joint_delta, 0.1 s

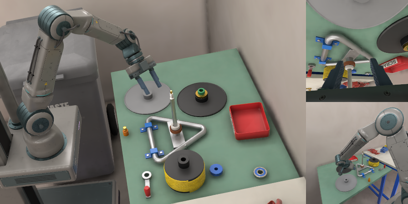R joints -28 23 10 114 -55 61 129, 506 146 118, 39 -55 -74, 82 58 0, 50. Torso joints 385. Camera 591 -1305 1379, -5 73 -68, 99 -5 -12

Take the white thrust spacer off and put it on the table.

R545481474508492470459500
